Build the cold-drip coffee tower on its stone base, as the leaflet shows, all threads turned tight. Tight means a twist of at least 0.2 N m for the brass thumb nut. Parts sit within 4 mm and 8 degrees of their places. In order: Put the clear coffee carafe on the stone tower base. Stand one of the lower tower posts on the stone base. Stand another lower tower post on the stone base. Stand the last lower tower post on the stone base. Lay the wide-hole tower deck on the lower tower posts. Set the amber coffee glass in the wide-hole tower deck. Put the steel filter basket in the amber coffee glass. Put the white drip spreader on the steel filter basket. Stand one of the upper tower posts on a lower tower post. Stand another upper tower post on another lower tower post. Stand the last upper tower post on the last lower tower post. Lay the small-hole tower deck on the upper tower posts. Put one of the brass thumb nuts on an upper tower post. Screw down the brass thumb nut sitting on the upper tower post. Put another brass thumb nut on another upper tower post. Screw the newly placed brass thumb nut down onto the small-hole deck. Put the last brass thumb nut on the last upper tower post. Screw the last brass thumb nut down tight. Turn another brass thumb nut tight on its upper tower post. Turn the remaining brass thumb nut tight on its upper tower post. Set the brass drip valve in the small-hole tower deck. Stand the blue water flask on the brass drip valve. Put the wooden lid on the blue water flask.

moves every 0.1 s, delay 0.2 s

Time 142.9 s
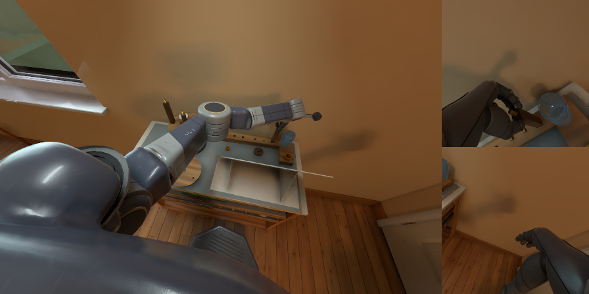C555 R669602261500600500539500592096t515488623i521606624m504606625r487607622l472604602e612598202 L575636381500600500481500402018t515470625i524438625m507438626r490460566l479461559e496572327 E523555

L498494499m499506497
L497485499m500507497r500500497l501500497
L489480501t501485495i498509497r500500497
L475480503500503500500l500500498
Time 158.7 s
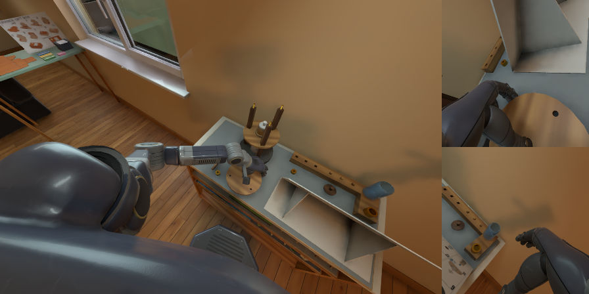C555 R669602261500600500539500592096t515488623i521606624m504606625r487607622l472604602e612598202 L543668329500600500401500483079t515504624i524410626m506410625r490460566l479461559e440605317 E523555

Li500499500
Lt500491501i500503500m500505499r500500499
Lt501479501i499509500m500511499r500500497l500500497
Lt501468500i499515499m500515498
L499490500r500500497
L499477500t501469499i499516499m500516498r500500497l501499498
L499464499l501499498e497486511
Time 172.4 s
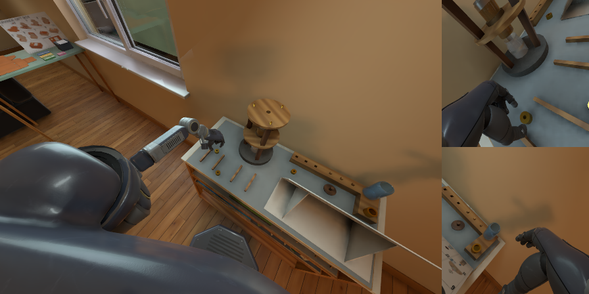C555 R669602261500600500539500592096t515488623i521606624m504606625r487607622l472604602e612598202 L496663368500600500409500458023t515479625i515428626m506456575r490460566l479461560e421608300 E523555

L499509500
L499518500
L499519499
L499515499
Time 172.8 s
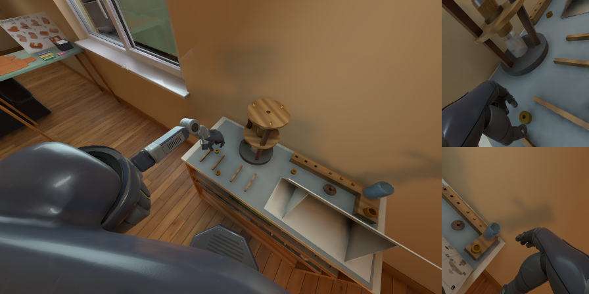C555 R669602261500600500539500592096t515488623i521606624m504606625r487607622l472604602e612598202 L496667368500600500409500458023t515479625i515428626m506456575r490460566l479461560e422609300 E523555

L499508499
hold
hold
Lt500494500i500505500
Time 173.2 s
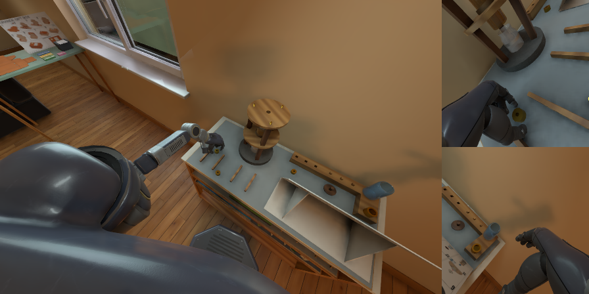C555 R669602261500600500539500592096t515488623i521606624m504606625r487607622l472604602e612598202 L495671368500600500409500458023t515479625i515428626m506456575r490460566l479461560e423611299 E523555

Li500506500
Lt500494500i500506500
Lt500495500i500507500
Lt500495500i500506500
Lt500495500
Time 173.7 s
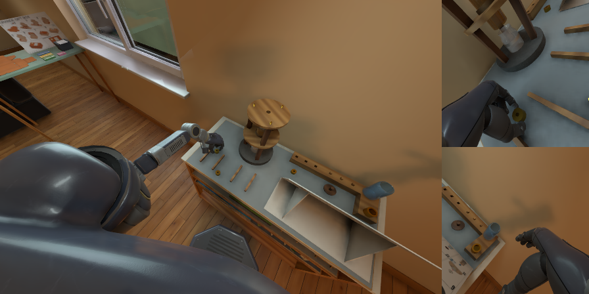C555 R669602261500600500539500592096t515488623i521606624m504606625r487607622l472604602e612598202 L495671368500600500409500458013t515473625i515434626m506456575r490460566l479461560e423611299 E523555

Lt501496498i501505498m500500499
Lt501492497i502509497m500500497r500500498l500500498
L500498500t501488496i502513496r500500497
L500486500i501511497m500500497l501500497
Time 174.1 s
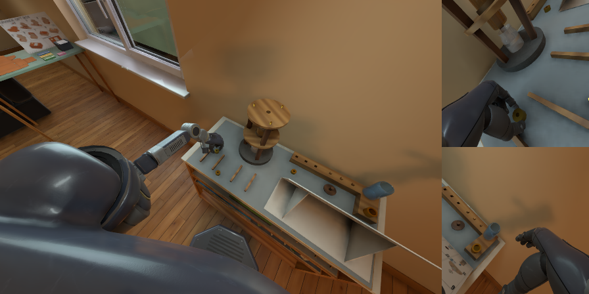C555 R669602261500600500539500592096t515488623i521606624m504606625r487607622l472604602e612598202 L495671368500600500409500458011t515472624i516436626m506456574r490460566l479461559e423611299 E523555

L499472499i501511497m500500497r500500497
L498460499m500500497r500500497l501499497e489488508
L499451499m500500497e488483512
L499448499m500500497r500500497l500500498e489482513
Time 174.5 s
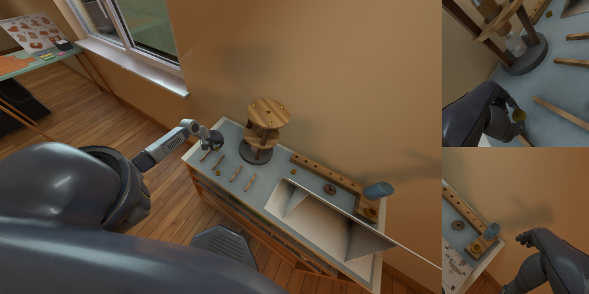C555 R669602261500600500539500592096t515488623i521606624m504606625r487607622l472604602e612598202 L495660368500600500409500458011t515472624i515437625m506456570r490460562l479461556e420608301 E523555

L499448499m500500497l500500498e491481515
L500448500m500500497r500499497l500500498e493480516
L500447499e494479517
L500448499m500500497r500499498l500499498e495477518
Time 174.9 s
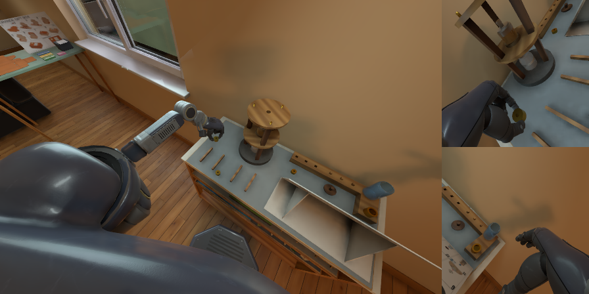C555 R669602261500600500539500592096t515488623i521606624m504606625r487607622l472604602e612598202 L496637368500600500409500458011t515472624i515437625m506456566r490460559l479460553e416599307 E523555

L501448500e497475519
L507449501e502473522
L514452503m500499499r499499499l500499499e509472526
L525459506e518473529
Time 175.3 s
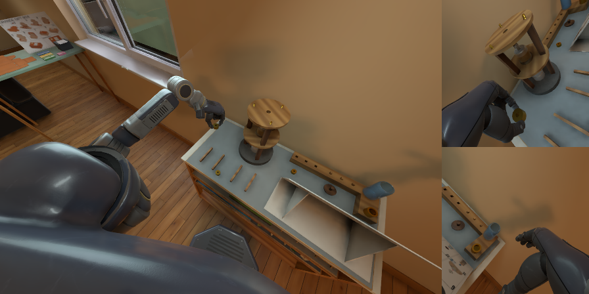C555 R669602261500600500539500592096t515488623i521606624m504606625r487607622l472604602e612598202 L497614368500600500409500458011t515472624i515437625m507456563r490459557l478459551e415588315 E523555

L535466509e526474530
L541472510r500498499e532475529
L544476511e536477526
L545478511e539478523
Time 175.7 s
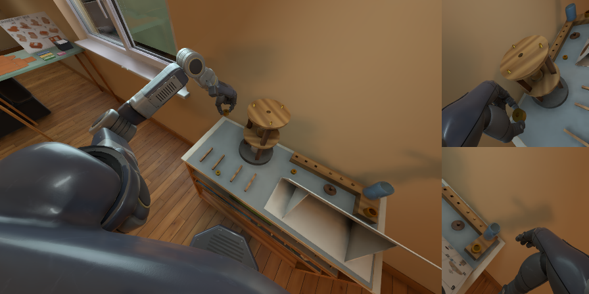C555 R669602261500600500539500592096t515488623i521606624m504606625r487607622l472604602e612598202 L512598372500600500409500458011t515472624i515436625m507455563r490458556l478458551e425577328 E523555

L544479510e539478519
L541484509
L535491509
L521503505
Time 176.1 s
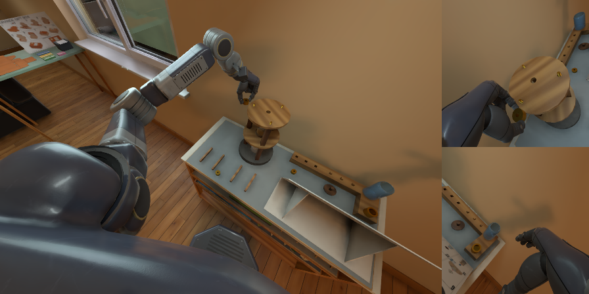C555 R669602261500600500539500592096t515488623i521606624m504606625r487607622l472604602e612598202 L534589378499600499409499458011t515472624i515436625m507455563r490457556l478458551e442567337 E523555

L507512502
L499511500
hold
hold
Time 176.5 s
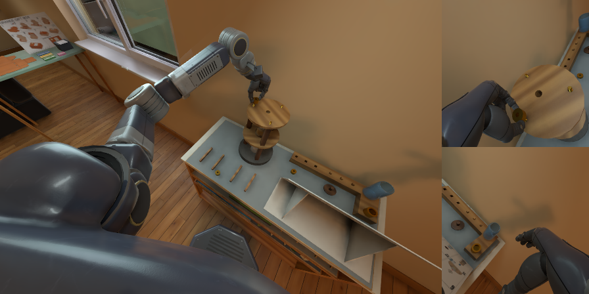C555 R669602261500600500539500592096t515488623i521606624m504606625r487607622l472604602e612598202 L538592379500600500409500458011t515472624i515436625m507455563r490457556l478458551e447568338 E523555

hold
hold
L498501500
L497503501
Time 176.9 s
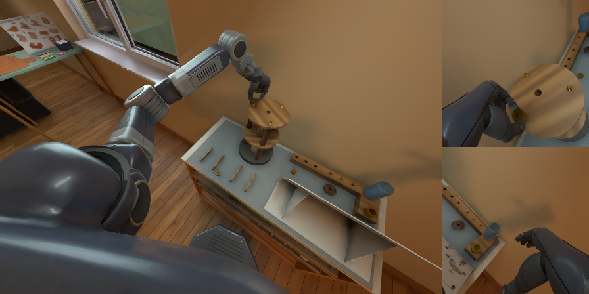C555 R669602261500600500539500592096t515488623i521606624m504606625r487607622l472604602e612598202 L538593379500600500409500458011t515472624i515436625m507455563r490457556l478458551e447568338 E523555

L497504500
L497504499
L498503499
L499503500
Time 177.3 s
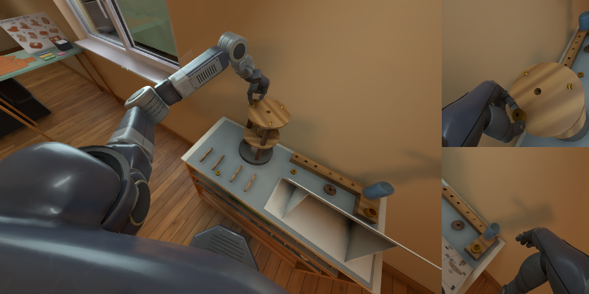C555 R669602261500600500539500592096t515488623i521606624m504606625r487607622l472604602e612598202 L537594379500600500409500458011t515472624i515436625m507455563r490457556l478458551e447569337 E523555

L499503500
L498503499
hold
hold
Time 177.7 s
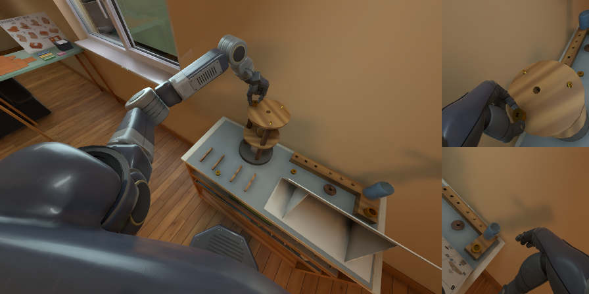C555 R669602261500600500539500592096t515488623i521606624m504606625r487607622l472604602e612598202 L537596379500600500409500458011t515472624i515437625m507455563r490457556l478458551e447570337 E523555

hold
Lt501492498i501508498m500500501
Lt500501500i500499500m500500502r500501501l500500501
Lt500505500i500495500r500501502l500501502
Lm500500503r500501503
Ll501501502
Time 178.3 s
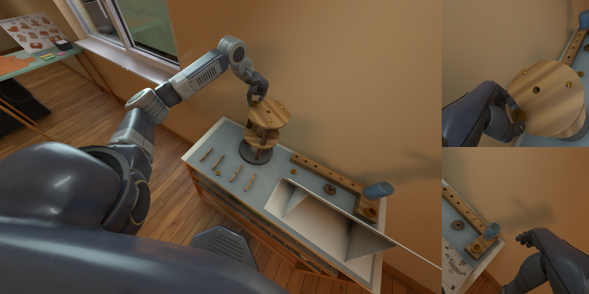C555 R669602261500600500539500592096t515488623i521606624m504606625r487607622l472604602e612598202 L537596379500600500409500458015t515474624i515434626m507455564r490458557l478459552e447570337 E523555

Lm500500502r500500502l501500502
Lm500500502
Lt500497500i500503500r500500501
Lt501492499i501508499r500500501l500500501
Lt501487498i501513498m500500501
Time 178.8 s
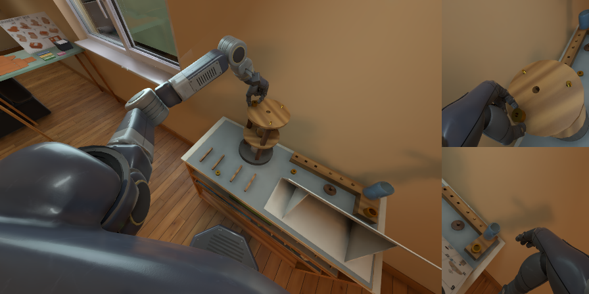C555 R669602261500600500539500592096t515488623i521606624m504606625r487607622l472604602e612598202 L537596379500600500409500458018t515476624i515432626m507455567r490458560l478459554e447570337 E523555

Lt499488498i502513498r500500501
Lt498489498m500500501
Lt497489498i503511497
Lt497489497i504511496
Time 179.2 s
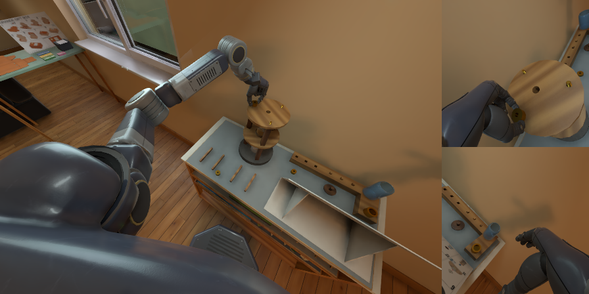C555 R669602261500600500539500592096t515488623i521606624m504606625r487607622l472604602e612598202 L537596379500600500409500458011t514472624i516436626m507455568r490458561l478459555e447570337 E523555

Lt496488497i504512496m500500501l501500501
Lt497487498i504512497r500500501
Lt497486498i503513497
Lt499486498i503513497
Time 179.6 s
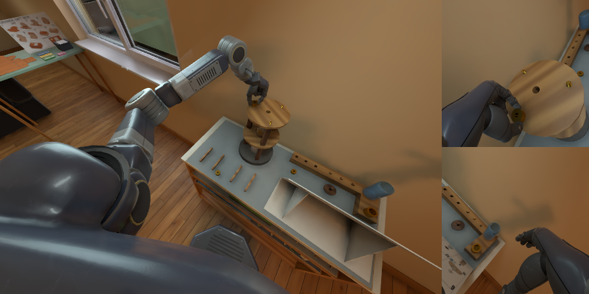C555 R669602261500600500539500592096t515488623i521606624m504606625r487607622l472604602e612598202 L537596379500600500409500458008t507470624i522438626m507455569r490458561l479459556e447570337 E523555

Lt501486498i501513496
Lt497497500i503503500
Lt496500500i503500500
Lt495502500i504498500
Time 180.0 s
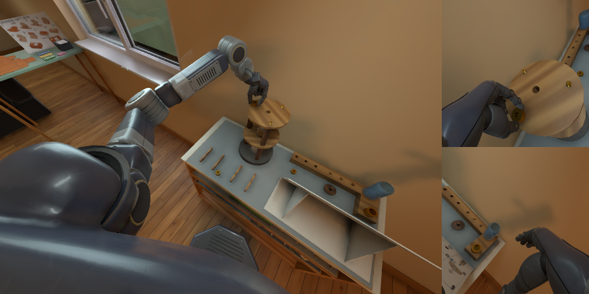C555 R669602261500600500539500592096t515488623i521606624m504606625r487607622l472604602e612598202 L537596379500600500409500458003t502466624i528441626m507455569r490458562l479459556e447570337 E523555

Lt498503500i502497500
Lt504506500i497494500
Lt511508500i490493500
Lt515507500i486494500
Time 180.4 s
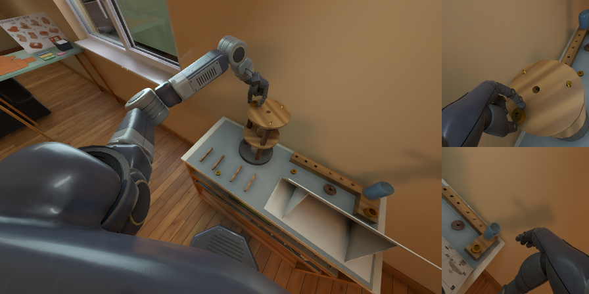C555 R669602261500600500539500592096t515488623i521606624m504606625r487607622l472604602e612598202 L537596379500600500409500458008t499469624i530438626m507455569r490458562l479459556e447570337 E523555

Lt512503499i489498499
Lt507496499i494504499
Lt503490498i499510498
Lt501488498i500512498
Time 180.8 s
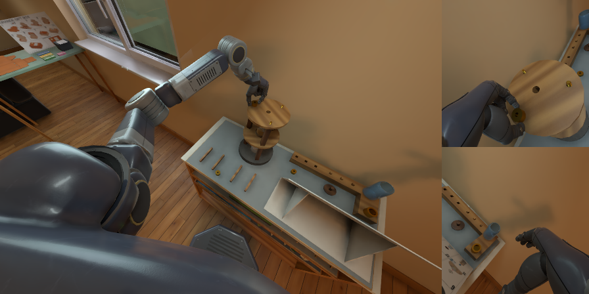C555 R669602261500600500539500592096t515488623i521606624m504606625r487607622l472604602e612598202 L537596379500600500409500458015t514474624i516434625m507455569r490458562l479459556e447570337 E523555

Lt498489498i501511497
Li502511497
Lt497489498i503511497
Lt497488498i504511497
Lt497488498i505512497
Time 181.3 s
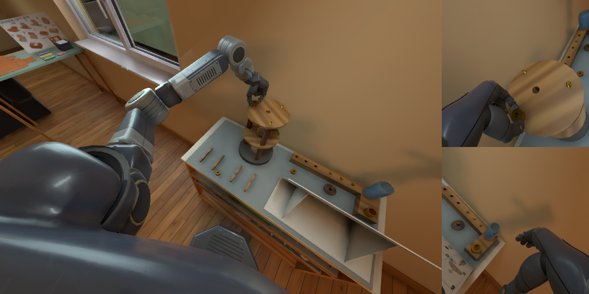C555 R669602261500600500539500592096t515488623i521606624m504606625r487607622l472604602e612598202 L537596379500600500409500458011t513471624i516436625m507455569r490458562l479459556e447570337 E523555

Lt497487498i505513497
Lt497486498i503514497
Lt499486498i501514497
hold
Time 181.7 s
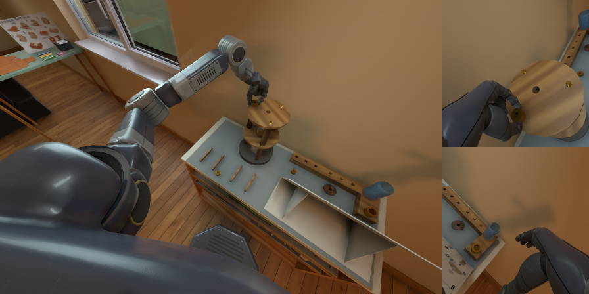C555 R669602261500600500539500592096t515488623i521606624m504606625r487607622l472604602e612598202 L537596379500600500409500458008t507469624i524438626m507455569r490458562l479459556e447570337 E523555

Lt497498500i503502499
Lt495501500i504499499
Lt496502500i504498499
Lt501505500i499495500
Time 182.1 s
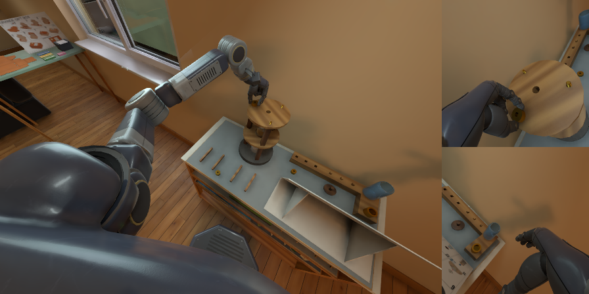C555 R669602261500600500539500592096t515488623i521606624m504606625r487607622l472604602e612598202 L537596379500600500409500458004t501467624i529441626m507455569r490458562l479459556e447570337 E523555

Lt508507500i492493500
Lt514508500i487493500
Lt513506500i487495500
Lt509500499i492501500
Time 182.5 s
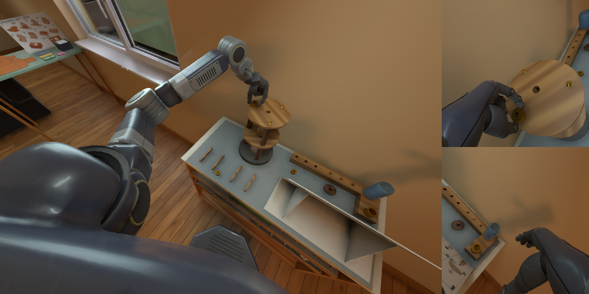C555 R669602261500600500539500592096t515488623i521606624m504606625r487607622l472604602e612598202 L537596379500600500409500458012t503472624i526435625m507455569r490458562l479459556e447570337 E523555

Lt504492499i497508499
Lt502487498i500513498
Lt499488498i502512498
Li502511497
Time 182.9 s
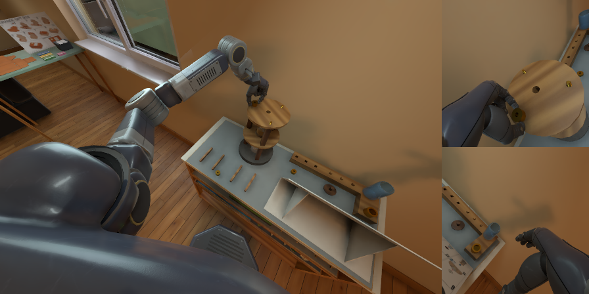C555 R669602261500600500539500592096t515488623i521606624m504606625r487607622l472604602e612598202 L537596379500600500409500458012t514472624i515435625m507455569r490458562l479459556e447570337 E523555

Lt498489498i503511497
Lt497489497i504512496
Lt496488498i504512497
Lt496487498i504513497
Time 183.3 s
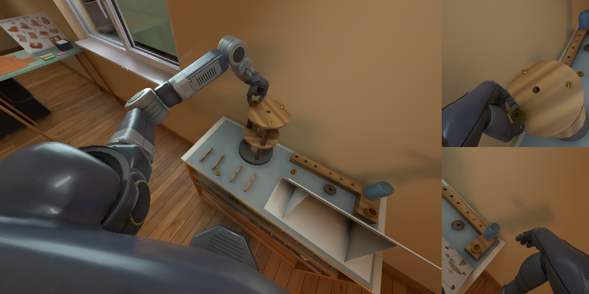C555 R669602261500600500539500592096t515488623i521606624m504606625r487607622l472604602e612598202 L537596379500600500409500458011t513471624i517436626m507455569r490458562l479459556e447570337 E523555

Lt497486498i503513497
Lt499485498i503514497
Lt500486498
Lt496497499i503504499
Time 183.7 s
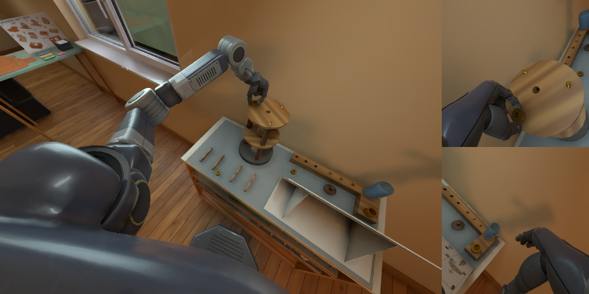C555 R669602261500600500539500592096t515488623i521606624m504606625r487607622l472604602e612598202 L537596379500600500409500458007t505469625i524438626m507455569r490458562l479459556e447570337 E523555

Lt496500499i504501499
Lt496501500i504499499
Lt499503500i501496500
L499500499t505507500i495493500
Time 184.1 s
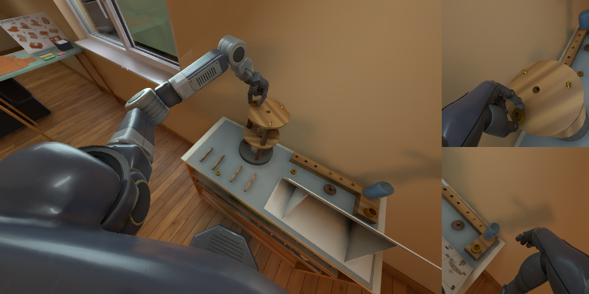C555 R669602261500600500539500592096t515488623i521606624m504606625r487607622l472604602e612598202 L537596379500600500409500458004t500467624i530441626m507455569r490458562l479459556e447570337 E523555

Lt512508500i489492500
Lt514507500i486494500
Lt511502500i490499500
Lt506495499i495506499
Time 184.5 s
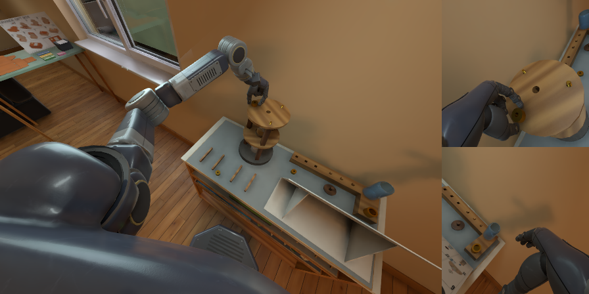C555 R669602261500600500539500592096t515488623i521606624m504606625r487607622l472604602e612598202 L537596379500600500409500458014t507474624i523434626m507455569r490458562l479459556e447570337 E523555

Lt503489498i499512498
Lt502487498i501513498
Lt499489498
Lt498489498i503511497
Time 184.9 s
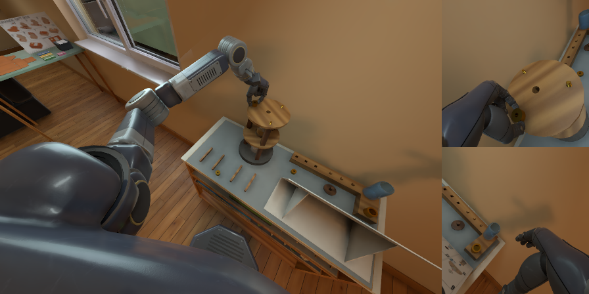C555 R669602261500600500539500592096t515488623i521606624m504606625r487607622l472604602e612598202 L537596379500600500409500458012t514472624i515436625m507455569r490458562l479459556e447570337 E523555

Lt497488497i504511496
Lt496488497i504512496
Lt496487498i504512497
Lt497486498i504513497
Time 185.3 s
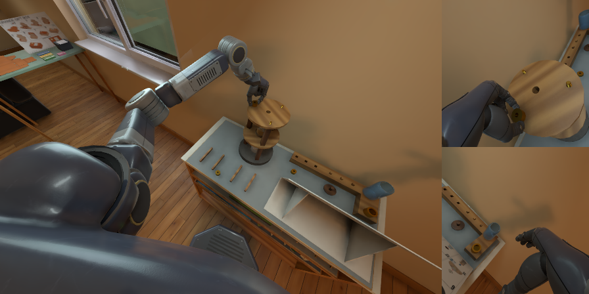C555 R669602261500600500539500592096t515488623i521606624m504606625r487607622l472604602e612598202 L537596379500600500409500458011t512472624i518437626m507455569r490458562l479459556e447570337 E523555

Lt498485498i503513497
Lt499485498i501514497
Li499513496
Lt497498500i503502500
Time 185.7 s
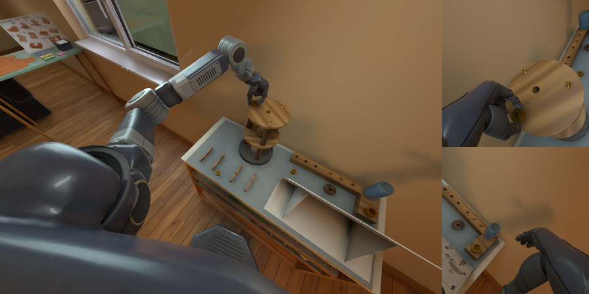C555 R669602261500600500539500592096t515488623i521606624m504606625r487607622l472604602e612598202 L537596379500600500409500458006t504468624i526440626m507455569r490458562l479459556e447570337 E523555

L498500500t496501500i504498499
Lt498503500i503497500
Lt503506500i498494500
Lt509508500i491492500
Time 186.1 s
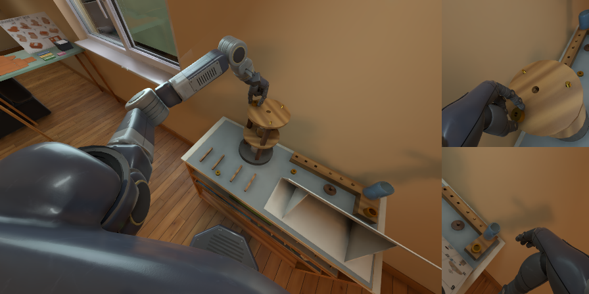C555 R669602261500600500539500592096t515488623i521606624m504606625r487607622l472604602e612598202 L537596379500600500409500458004t499467624i530441626m507455569r490458562l479459556e447570337 E523555

Lt514508500i486493500
Lt513504500i488497500
Lt508498499i493503499
Lt503491498i498509498
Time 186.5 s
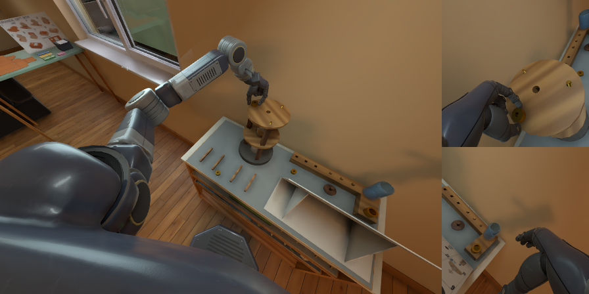C555 R669602261500600500539500592096t515488623i521606624m504606625r487607622l472604602e612598202 L537596379500600500409500458016t510475624i520433626m507455569r490458562l479459556e447570337 E523555

Lt501487498i500513498
Lt499488498i502512498
Lt498489498i502512497
Lt497488497i503512496
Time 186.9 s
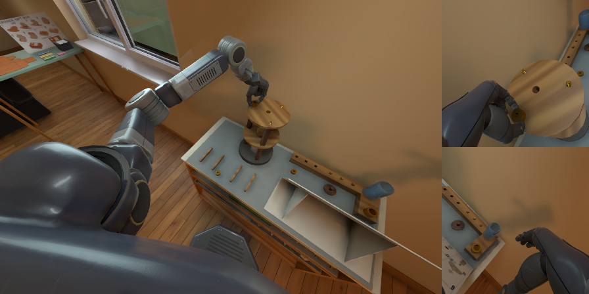C555 R669602261500600500539500592096t515488623i521606624m504606625r487607622l472604602e612598202 L537596379500600500409500458012t514473624i515435626m507455569r490458562l479459556e447570337 E523555

Lt497488497i504513496
Lt497487497i505513496
Lt497486498i505513497
Lt498485498i503514497
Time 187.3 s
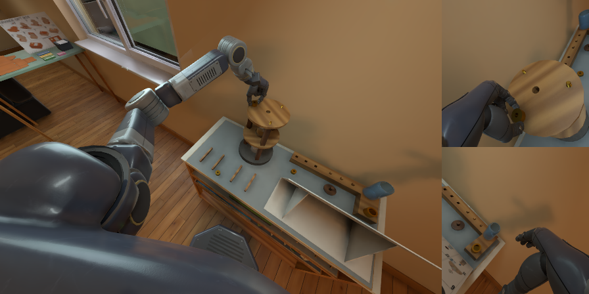C555 R669602261500600500539500592096t515488623i521606624m504606625r487607622l472604602e612598202 L537596379500600500409500458011t510472624i519436626m507455569r490458562l479459556e447570337 E523555

Li501514497
Lt502486498
Lt497498500i503503499
Lt496500500i505500499
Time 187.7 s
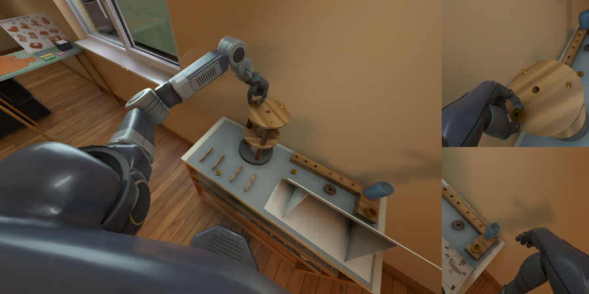C555 R669602261500600500539500592096t515488623i521606624m504606625r487607622l472604602e612598202 L537596379500600500409500458004t503467624i526440626m507455569r490458562l479459556e447570337 E523555

Lt496502500i505499499
Lt500504500i500496500
Lt506507500i493493500
Lt513508500i487492500
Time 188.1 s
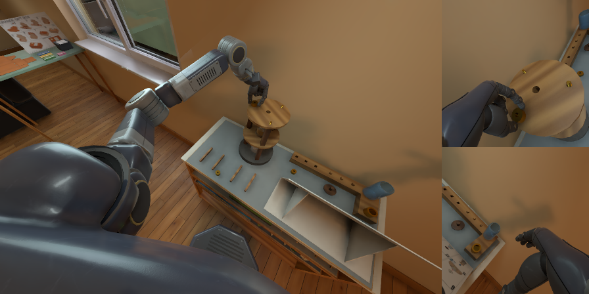C555 R669602261500600500539500592096t515488623i521606624m504606625r487607622l472604602e612598202 L537596379500600500409500458005t498468624i531441625m507455569r490458562l479459556e447570337 E523555

Lt514506500i486494500
Lt510501500i491500500
Lt505494499i496507499
Lt502488498i500512498
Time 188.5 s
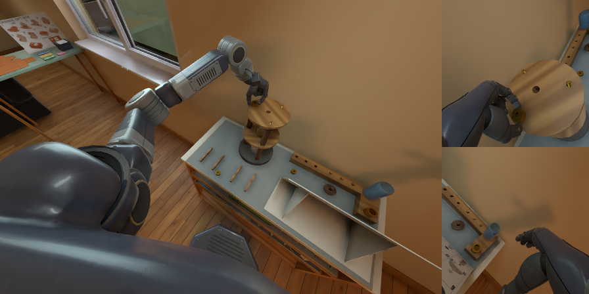C555 R669602261500600500539500592096t515488623i521606624m504606625r487607622l472604602e612598202 L537596379500600500409500458017t512475624i517432625m507455569r490458562l479459556e447570337 E523555

Lt499488498i501513498
Li502511498
Lt498489498i503511497
Lt497489497i504512496
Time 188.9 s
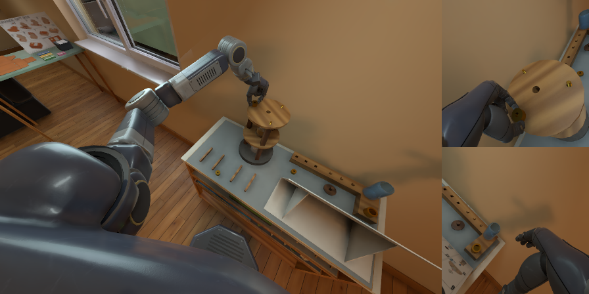C555 R669602261500600500539500592096t515488623i521606624m504606625r487607622l472604602e612598202 L537596379500600500409500458011t514472624i515436626m507455569r490458562l479459556e447570337 E523555

Lt497488497i505512496
Lt497487498i505512497
Lt498486498i504512497
Lt499486498i502513497
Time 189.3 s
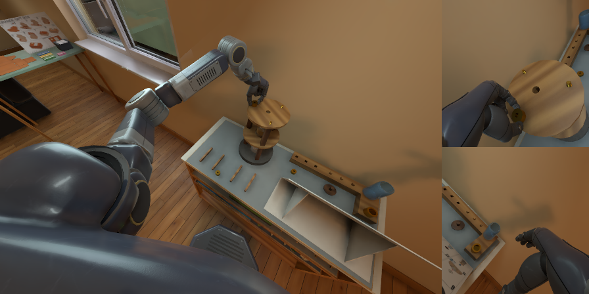C555 R669602261500600500539500592096t515488623i521606624m504606625r487607622l472604602e612598202 L537596379500600500409500458010t509471624i520438625m507455569r490458562l479459556e447570337 E523555

Lt500486498i500513497
Lt497497500i503503500
Lt496500500i503501500
Lt495502500i504499500
